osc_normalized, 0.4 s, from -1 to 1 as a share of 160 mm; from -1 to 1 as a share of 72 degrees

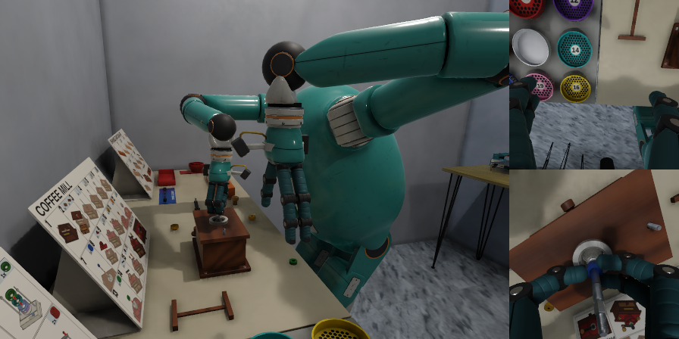R 361 76 129, 6 6 -100, 44 89 8, 9, tips 0 -15 129, 12 10 131, -12 11 130. L 312 404 251, 0 0 -100, 0 -100 0, 126, tips 0 75 145, 12 -74 147, -12 -74 147. Base. Camera 486 840 442, -28 -93 -24, -96 28 2

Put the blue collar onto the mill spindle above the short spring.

[0.000, 0.001, 0.009, 0.000, 0.000, 0.000, 0.88, 0.000, -0.021, 0.013, 0.000, 0.023, 0.011, 0.000, 0.032, 0.021, 0.000, 0.000, 0.000, 0.000, 0.000, 0.000, -1.00, 0.000, 0.000, 0.000, 0.000, 0.000, 0.000, 0.000, 0.000, 0.000, 0.000, 0.000, 0.000]
